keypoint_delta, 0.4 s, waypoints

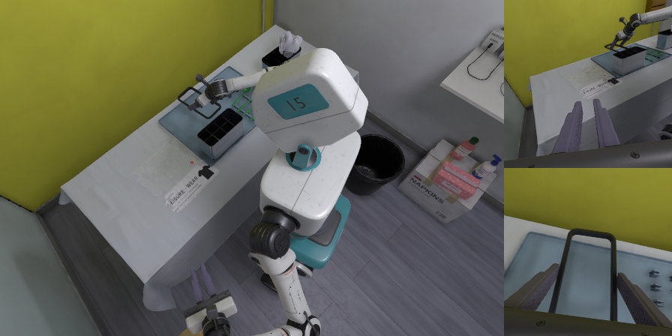R -275 1141 978, -51 76 40, 62 0 79, 103. L -173 943 150, -38 44 81, 91 0 42, 20. Base. Camera 1990, -1 88 47, 100 1 0

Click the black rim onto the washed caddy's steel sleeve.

R529432502521499428421499454 L500500500
